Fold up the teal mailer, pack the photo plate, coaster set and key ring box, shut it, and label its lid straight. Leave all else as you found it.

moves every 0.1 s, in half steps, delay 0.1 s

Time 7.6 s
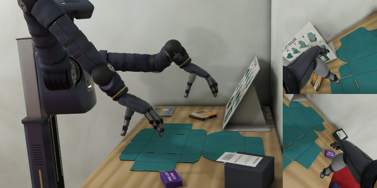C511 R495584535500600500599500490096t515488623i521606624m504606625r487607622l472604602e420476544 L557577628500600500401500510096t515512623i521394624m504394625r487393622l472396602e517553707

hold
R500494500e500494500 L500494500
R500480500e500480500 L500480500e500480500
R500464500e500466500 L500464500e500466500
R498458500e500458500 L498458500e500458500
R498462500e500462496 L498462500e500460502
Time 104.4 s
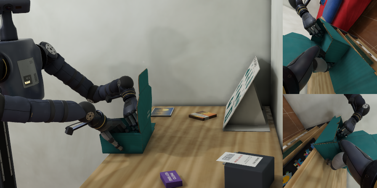C511 R474612584554584497515494599015t514534623i520565625m505564625r488563621l473562609e388551515 L490613637542590489523502597000t512458624i520446626m504447624r487448621l471449609e435591727

R516484497496500482500r500499500
R514486497496500482500i500497499
R516500497497500484500
R518514498497500484500 L505540506
R518522498496500482500
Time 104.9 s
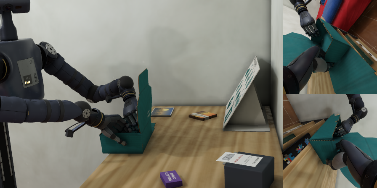C511 R478608583567574494514495599014t514534623i520564624m505563624r488562621l473562609e385551514 L490613637542590488523502597000t512458624i520446626m504447624r487448621l471449609e435590727

R516520497499500484500
R512514497499500490500
L505540506
hold
Rt501499502i501504502m499498501r500498501l500496500
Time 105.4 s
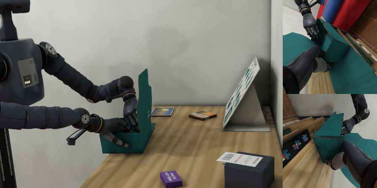C511 R480610583574567493513495599014t514534623i520564624m505563624r488562621l473562609e384556514 L490613637542590488523502597000t512458624i520446626m504447624r487448621l471449609e435590727

Rt501500502i501505502m499497501l500495500
Rt500501501m500502501r500497501l500495500
Rt500504500r500495500l500495500
Rt500505500r499500500l500495500
Rt500501500i500498500m500498500r500499499l500505500
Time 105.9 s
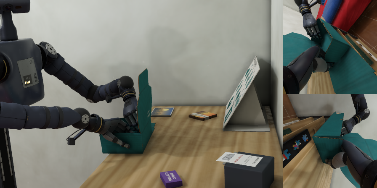C511 R480610583574567493513495599017t515535625i521569626m504565626r488560622l472556610e384555514 L490613637542590488523502597000t512458624i520446626m504447624r487448621l471449609e435590727

Rt501508497i500494499m500496499
Rt502516494i500490498m500494498r500497499
Rt502520492i499489497m500494497
R506512499i499492497r500496499
R504520502t502519492i499492497m500494498l500498500
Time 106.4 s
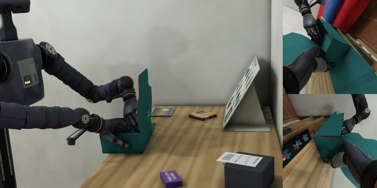C511 R480610582574567493514495599009t515538624i521563625m504562625r487560622l473562609e384555514 L490613637542590488523502597000t512458624i520446626m504447624r487448621l471449609e435590727

R504526502t503519493i500493498r501496499
R504532500500498498500
R504540500i500493498r501497499
R504546500
R504554500t504520492
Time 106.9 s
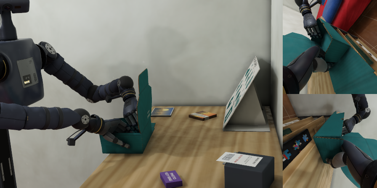C511 R480611583574567493514495599007t513537624i521560624m504560624r488559621l473560609e384556515 L490613638542590488523502597000t512458624i520446626m504447624r487448621l471449609e435590727

R504558498498498496500r500498499
R506558497
R506558497
Ri500497499
hold
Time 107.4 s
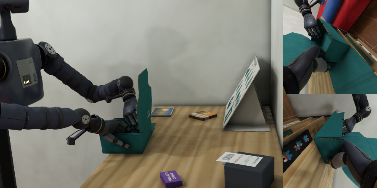C511 R480612583572569492516495599005t511537623i521557623m504558624r488558621l473560609e385557515 L490613638542590489523502597000t512458624i520446626m504447624r487448621l471449609e435590727

hold
hold
hold
hold
hold
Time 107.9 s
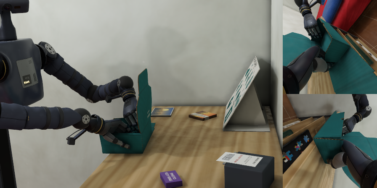C511 R480612583571570492516495599005t510537623i521557623m504557624r488558621l473560609e385556515 L490613638542590489523502597000t512458624i520446626m504447624r487448621l471449609e435590727

hold
hold
hold
hold
hold
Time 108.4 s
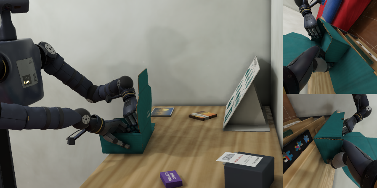C511 R480612583571569492516495599005t510537623i521557623m504557624r488558621l473560609e385557515 L490613638542590489523502597000t512458624i520446626m504447624r487448621l471449609e435590727

hold
hold
hold
Rt507525490i500496498m500497499
Rt509536481i500489495m500494497r500497499
Rt510538480i499488495m501493497
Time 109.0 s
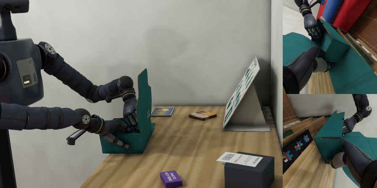C511 R480612583571570492516495599004t510538623i521556623m504557623r488557621l473560609e385557515 L490613638542590489523501597000t512458624i520446626m504447624r487448621l471449609e435590727

Rt510538479i499489495
R506554497497494488500
Rm500494497
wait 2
Rt505520492i500494498m500497499r500498500
Rt501500500i500499500m501500500r500499500
Rt500499500i500502500m500502500r500502500l500502500
Rt501499500i500503500m500503500r500504500l500503500
R507550491t501500499i500505500m500505500r500505500l500505500
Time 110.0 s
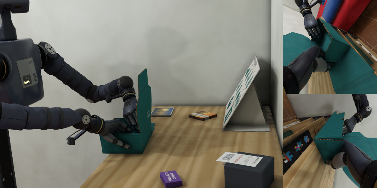C511 R479612584571570493515494599009t509533624i520556623m505557623r487557621l473560609e386556515 L490613638542590488523502597000t512458624i520446626m504447624r487448621l471449609e435590727

R507550487t503496499i500507501m500506500r500506500l500508500
Rt506496500i500506502m500505501r500505500l500506500 L506540501
Rt507497500i501504502m499504501r500504501
Rm499502501
Rt501500501i501501501
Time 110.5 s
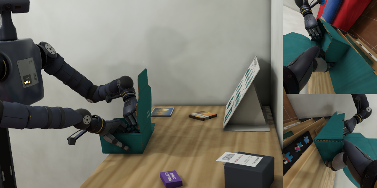C511 R479613585571570494514495599023t514527624i520565625m504565624r487565621l473569609e386556515 L490613638542590488523502597000t512458624i520446626m504447624r487448621l471449609e435590727

Rm500501501
hold
hold
hold
R507534485497498490500i500501500r500501500
R507522487497498492500t500499500m500501500l500501500
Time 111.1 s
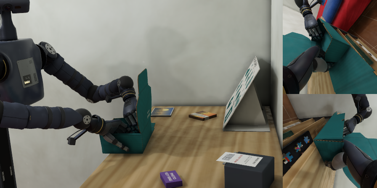C511 R479613584570571493514495599024t515527625i521566625m504566625r487566622l473569609e386556515 L490613638542590488523502597000t512458624i520446626m504447624r487448621l471449609e435590727

R509508491499498492500 L504540504
R507496493501498494500
R506490495503500506500
R504486500504500518500e520462500
R502484502503500528500e526460504
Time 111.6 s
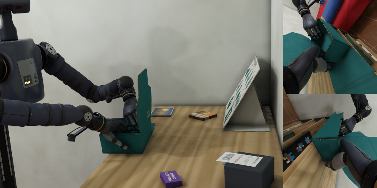C511 R479611583566575493515496599026t515526625i521568626m504567625r487567622l473570609e387554515 L490613637542590489523502597000t512458624i520446626m504447624r487448621l472449609e435591727

R502486502503502530500
R502494502502502520500
hold
R504504500500500502500
hold
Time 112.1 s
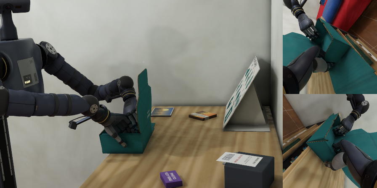C511 R478608584553585494516497599026t515526625i521568626m504567625r487567622l473570609e391547516 L490613637542590488523502597000t512458624i520446626m504447624r487448621l472449609e435590727

Rt500501500i499499500m500499500l500499500
R508508497499500490500i499498500
R510514495498498474500t500502500m500498500r500499500
R509518493497496466500i500497500l499499500
R507518493497496464500r500499500
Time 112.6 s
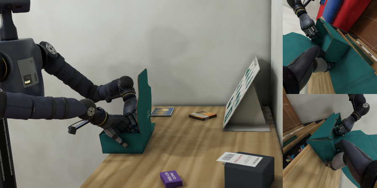C511 R479609583563577494515496599024t515528625i520567626m504566625r487567622l473569609e389549515 L490613638542590488523502597000t512458624i520446626m504447624r487448621l472449609e435590727

R508514495498498474500i501497499l500499500
hold
Ri500497499
Rt500503500m500498500r500498500l500498500
Rt500506500i500499500m500495500r500494500l500495500
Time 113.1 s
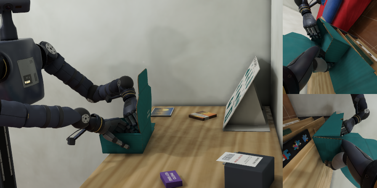C511 R480610583574567494513495599023t515528625i521566625m504565625r487566622l473568609e385554514 L490613638542590488523502597000t512458624i520446626m504447624r487448621l472449609e435590727

Rt500506500m500495500l500495500
Rt500506500m500500499r500494500l500495500
Rt500506500r500494500l500495500
Rt500502499m500498499r500499499l500497500
Rt501509496i499494498m500494499r500497499l500499500
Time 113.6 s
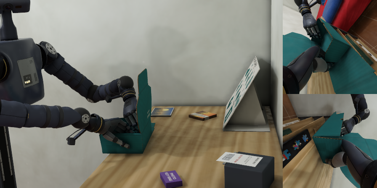C511 R480610583574567494513495599015t515535625i521566626m504564625r487560623l473560609e385554514 L490613638542590488523502597000t512458624i520446626m504447624r487448621l472449609e435590727

Rt502517493i499490497m500493498r501496498
Rt502521492i499489497m501493498
R504510500500500500500i500492498r501495498
R504516502i500495499
R504524502l500499500
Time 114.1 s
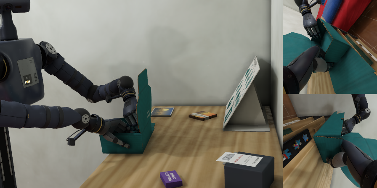C511 R480610582574567493513496599005t515539623i521559624m505559624r488559621l473560609e385554514 L490613637542590488523502597000t512458624i520446626m504447624r487448621l472449609e435590727

R504530502500498500500i500497499
R504536502500498498500i500495498r500498499
R504544502
R504550500m500497499
R504556500
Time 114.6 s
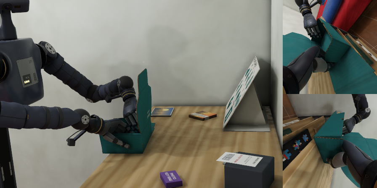C511 R480611583574567493514495599005t513538624i521557623m505558624r488558621l473559610e385555515 L490613638542590489523502597000t512458624i520446626m504447624r487448621l471449609e435590727

R504558498
Ri500497499
R506556497
Rr500499500
Rt507521492i500496499
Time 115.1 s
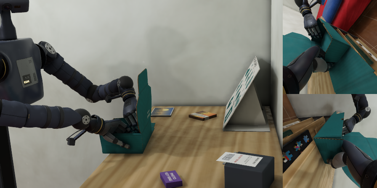C511 R480612583572569493515494599005t511537623i521557623m505557624r488558621l473559609e386554515 L490613638542590489523502597000t512458624i520446626m504447624r487448621l471449609e435590727

Rt508532484i499490496m500494497r500497499
Rt510538479i499487494m500493496r501496499
hold
Lt508463480i499522490m501508497
Rm500493497r500496498 L506536503t503482493i500510496m500504498r500502499l501501500
L506530501t500501500i499500500m499500500r500499500l500499500
L506526501503500506500t500502500i499499500m500499500r500498500l500498500
R506554497495496488500 L510514499500500502500t501499500i500500499m501500500r501500500l500500499
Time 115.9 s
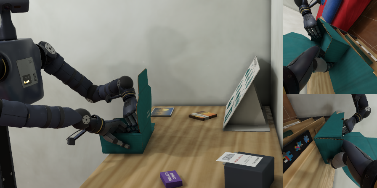C511 R479612583571570493515494599003t510538623i520556623m504557624r488557621l473559609e386554515 L489614638541591489523501597000t511459624i520445626m504446624r487447621l471448609e435590727

L510508499t501499499i500498500m500499500r500499500l500499500
L510502497500500500500t501499499i500497500m500498500r500498500l500498500
L512498497t502510499i500488500m500489500r500491500l500486500
L512494495t502508500i501492500m500494501r500496500l500492500
R505552491 L510476495500498502500t502510500i501492500m500490501r500491500l501489500
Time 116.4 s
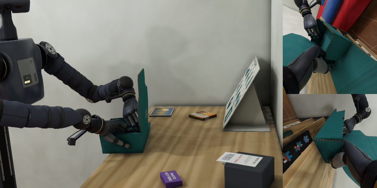C511 R480612584572569494514495599003t509538623i520556623m504557624r487558621l473560610e386554515 L489614638541590489524501597007t513463624i520441626m504442624r488443621l471443609e435590727

R505552489 L510450495503496506500t501503501i501499500m500497501r500495500l501496500
L510434497503496510500t501505500i500496499m500495500r500492500l501492500
L510430497503494512500t501501500i500499500m500499500r500497500l501497500
L508438497505490514500t501506500i500495500m500495500r500493500l501493500
L503454494505484514500t500502500i500499500m500499500r500498500l500498500
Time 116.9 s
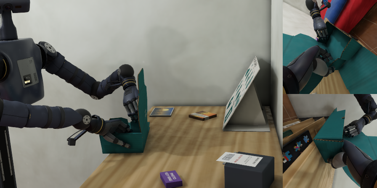C511 R480612584572569494513495599003t510539623i520556623m504557624r487558621l473560610e386554515 L490599638537593491520501598025t515473624i521433625m504433625r488433621l472431609e441585725

L499474490501476516500t500508500i500493500m500492500r500492500l500492500
L495488490501470516500t500501500i500499500m500499500r500499500l500499500
R505552491 L493494489501468516500t500509500i500491500m500491500r500492500l500492500
L493496487501466516500t500501500i500499500m500499500r500499500l500499500
R505552489 L493498487501466516500t500509500i500491500m500491500r500491500l500493500
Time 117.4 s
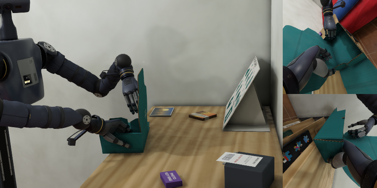C511 R480612584572569494513495599003t510539623i520556623m504557624r487558621l473560610e386554515 L487591637525597500497501600038t515480624i521427626m504427625r488426622l473424609e445582721

L493498487503468516500t500501500i500499500m500499500r500499500l500497500
L493498487504468518500t500509500i500491500m500492500r500492500l500491500
L493496487502466518500t500501500i500499500m500499500r500499500l500495500
L491496487501466516500t500509500i500492500m500492500r500492500l500493499
L491496489501468516500t500502500i500499500m500499500r500499500l500497499
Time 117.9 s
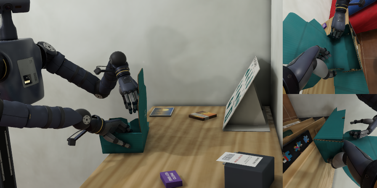C511 R480612584572569494513495599003t510539623i520556623m504557624r487558621l473560610e386554515 L482588634508599507466496594055t515488624i521418626m504418625r487418622l473413609e447583715

L493500489501468516500t500509500i500492500m500491500r500491500l500495499
L495502486503466514500t500504500i500498500m500498500r500498500l500501500
L493508485503466512500t500509500i500491500m500491500r500491500l500494498
L490518483505466510500t500503500i500497500m500498500r500498500l500498500
L490524481505466510500t500509500i500490500m500490500r500490500l499492497
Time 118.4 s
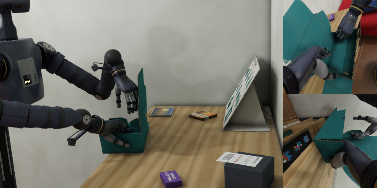C511 R480612584572569494513495599003t510539623i520556623m504557624r487558621l473560610e386554515 L477587631493599508439489578071t515497625i521410626m504410625r487410622l473408608e448584708

L492524481505464508500t500503500i500497500m500497500r500497500l500498499
L490524481507464507500t500507500i500493500m500492500r500492500l500494497e504498482
L490524481507466507500t500503500i500497500m500496500r500496500l500497498e513488489
L492522483505464508500t500506499i500494499m500493500r500493500l499495497e513486489
L490524481505464508500t501503499i500498499m500497499r500497499l500498499e511488485
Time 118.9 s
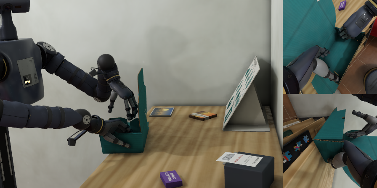C511 R480612584573569494513495599003t510539623i520556623m504557624r487558621l473560610e386554515 L472593627483598509418481553092t515507625i521399626m504400626r487399622l472400605e448584702

L490524481505466508500t501505499i500496499m500495500r500495499l500498499e510488481
L492524483505466508500e510488481
L497516486505476506500t500502499l500498499e507490485
L503510492502490504500
hold
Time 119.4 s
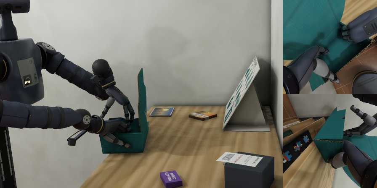C511 R480612584572569494513495599003t510539623i520556623m504557624r487558621l473560610e386554515 L468597623475597506407475525096t515512623i521394624m504394626r487393621l472397603e451581698

hold
hold
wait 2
L510506497
hold
hold
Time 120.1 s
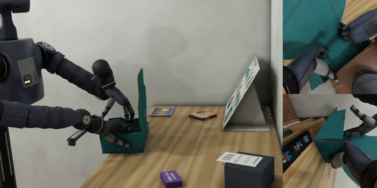C511 R480612584573569494513495599003t509539623i520556623m504557624r487558621l473560610e386554515 L468597623475597506407474525096t515512623i521394624m504394626r487393621l472396602e451581698

hold
hold
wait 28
L504522498503494506500e503496506
L500540498503490510500e505494510
L498546496503490512500e505494512
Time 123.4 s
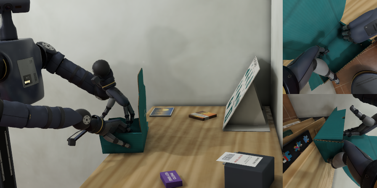C511 R480612584573568494513495599003t509539623i520556623m504557624r487558621l472560610e386554515 L468599623473596506407473523096t515512623i521394624m504394626r487393621l472396602e451581698

L498544496503490510500e505494510
L502538498501492508500e503494510
L504532498500496504500e503496512
L506528497e503496510
L508528497e501496508
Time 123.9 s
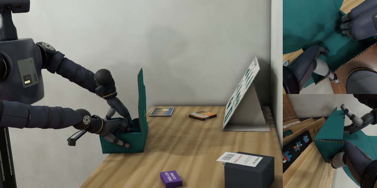C511 R480612584573568494513495599003t509539623i520556623m504557624r487558621l472560610e386555515 L466609623466594505407466515096t515513622i521394624m504394626r487393621l472396602e452579701

L508530497e499500506
L508534497t500493503i500502501m501502500r500502500l500501501
L508534499t500491503
L508532499i500503501m501501501r500505500l500502501
L508532497t500487503i500506501m501502501r500508500l500506503
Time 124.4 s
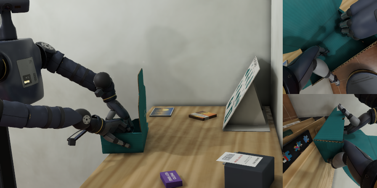C511 R480612584573568493513495599003t509539623i520556623m504558624r487559621l472560610e386555515 L467611623469595504406469515096t515515622i521396625m503398624r487395621l472397603e452578702

L508530497
L508530497
L510530499t500491503
L510532499t500490503i500499500
L510532499t500488503i500499500m501498501
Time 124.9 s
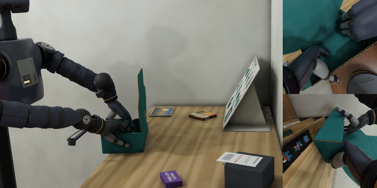C511 R480612584573568493513495599003t509539623i520556623m504558624r487559621l472560610e386555515 L468611623470595504406470515092t515510623i521404627m503403624r487403621l473405607e452578702

L512534499i500501500
L514534499i500501500
L514536499
hold
hold
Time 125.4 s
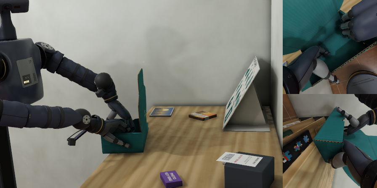C511 R480612584573568493514495599003t509539623i520556623m504558624r487559621l472560610e387555515 L468611622470595503406470516094t515512623i520404627m503403625r487403621l473405607e452578702

R505552488499498488500t510534483i500489496m501493497r501496499l500498499
R505554488499498484500t509529486i500492497m501494498r501497499
R505556488496498482500t508526489i500494498m500495498
R503558488496498480500t508523490i500495498m500496498r500497499
Rt507522491i500496498m500497498
Rt507520492i500497499m500497499r500498499
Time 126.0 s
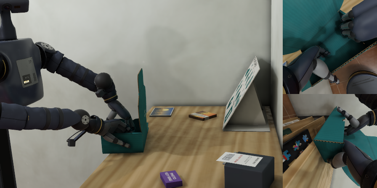C511 R480612584575566493514495599004t510538623i520556623m504558624r488559621l472559609e385557515 L468611622471596503406470516094t515512623i520404627m503403625r487403621l473405607e452578702

Rt507519493
Ri500498499m500497499l500499500
Rt507518493
hold
Rt507518494
Ri500498500m500498499
Rt507521491i500496499m500497498
Rt509533483i500489496m501493497r500496499
Rt510537479i500487494m501492496
Rt510538479i500486494m501491496r500495498l501497499
hold
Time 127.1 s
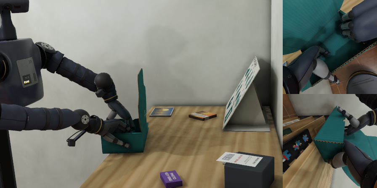C511 R480612584574566492515496599004t510538623i520556623m504558624r487559622l472560609e385558515 L468611622471596503406470516094t515512623i520404627m504403625r487403621l473404607e452578702

hold
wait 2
R505550489499494486500
R505542491499490490500
R503534494499488494500
R504526496500488496500
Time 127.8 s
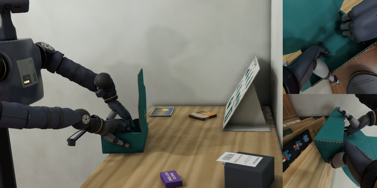C511 R480612584574567493513496599003t510538623i521556623m505557624r487558621l473559609e386555515 L468611622471596503406470516094t515513623i519404627m504403625r487403621l473404607e452578702

R504518500502488498500
R504510500502488500500t509536481i499488495m500493497r501497499l500499500
R504510500502492500500t507530486i499491496m500494497
R502510502t505521492i499494498m500496499r500498500
R500510504t501507498i500497499m500498499r500499500l500499500e496502498
